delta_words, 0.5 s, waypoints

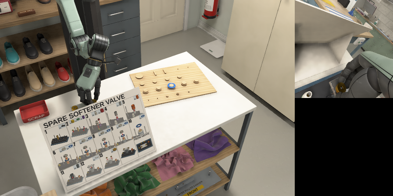R -258 889 999, 0 100 0, -48 -1 -88, 20, tips 19 35 149, 31 75 150, 8 72 149, -13 49 78. Base. Camera 1042, -1 66 75, 100 1 0

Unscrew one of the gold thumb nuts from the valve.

R left 1 down 3 tipaway 1 ccw 45 close 17t502521494i499490497m500492497r500501493 B500500500
